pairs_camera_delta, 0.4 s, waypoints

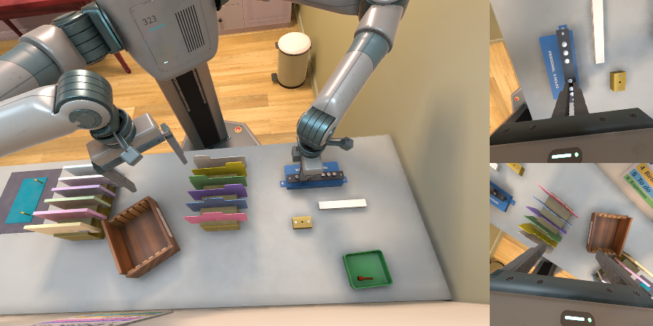R -217 23 594, 10 46 88, -85 49 -16, 128. L 189 38 774, 10 46 88, 3 88 -47, 10. Base. Camera 789, -10 -46 -88

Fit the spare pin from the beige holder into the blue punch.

R: position x=+0 y=+0 z=+0 rotation rx=-0.1 ry=+0.0 rz=+0.0 | L: position x=+1 y=+5 z=+9 rotation rx=-0.1 ry=+0.0 rz=+0.0 grip=-9 | base forward=+0 left=+0 turn_left=+0.0
